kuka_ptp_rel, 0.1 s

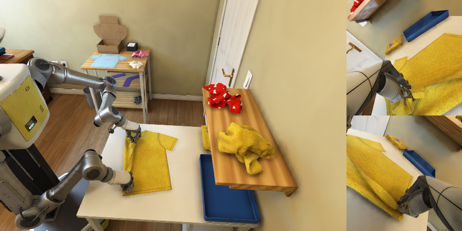R joints 6 13 -19 126 2 -92 21, 524 -214 827, 0 -1 -100, 100 7 0, 0, tips 17 42 135, 26 53 135, 3 52 135, -11 50 131. L joints 48 38 -75 123 18 -94 93, 550 69 848, 0 0 -100, -100 -6 0, 0, tips 17 -43 134, 26 -53 135, 7 -52 135, -11 -51 131. Torso joints 731. Base. Camera 683 -688 1697, 9 75 -65, 100 -9 4

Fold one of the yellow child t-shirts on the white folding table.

R: PTP_REL {A1 -0.06, A2 -0.01, A3 -0.01, A4 -0.46, A5 -0.02, A6 0.51, A7 -0.03}
L: PTP_REL {A1 -0.19, A2 -0.20, A3 -0.12, A4 -1.10, A5 -0.30, A6 0.92, A7 -0.24}
